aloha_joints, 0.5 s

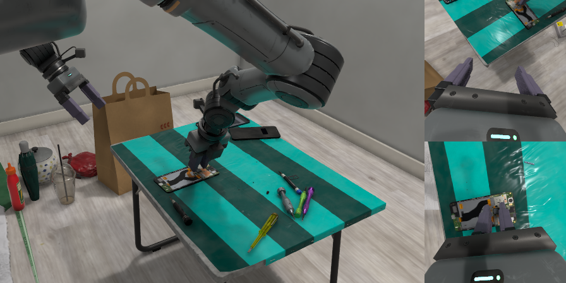R joints 48 32 -88 86 -39 -19 -128, 436 -51 29, 14 42 -90, 95 -31 0, 20. L joints 38 76 -84 112 -20 2 -136, 365 259 116, 27 -58 -76, -90 -43 0, 94. Torso joints 159. Base. Camera -360 -697 637, 70 53 -47, 60 -80 0
[0.655, 1.319, -1.459, 1.950, -0.355, 0.027, -2.368, 1.00, 0.831, 0.561, -1.540, 1.503, -0.674, -0.327, -2.227, 0.22, 0.159, 0.000, 0.000, 0.000]

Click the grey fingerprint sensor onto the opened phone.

[0.654, 1.317, -1.459, 1.951, -0.354, 0.025, -2.367, 1.00, 0.963, 0.263, -1.582, 1.258, -1.171, -0.488, -1.926, 0.28, 0.159, 0.000, 0.000, 0.000]
